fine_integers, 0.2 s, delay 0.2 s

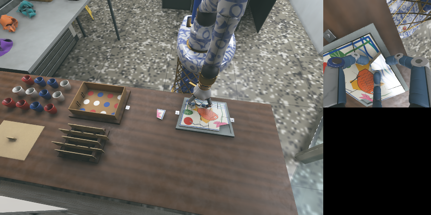R 368 26 26, 0 0 -100, -49 87 0, 42, tips 0 -29 133, 25 15 132, -25 15 133. Base. Camera 873 -97 753, -52 -8 -85, -15 99 0
36821,2638,2596,7934,-30390,62,4202,0,-2899,13260,2482,1471,13239,-2527,1459,13292,0,0,0

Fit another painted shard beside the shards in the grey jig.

37057,2719,2615,8199,-30319,63,4197,0,-2916,13263,2480,1428,13229,-2533,1473,13284,19,-5,-2
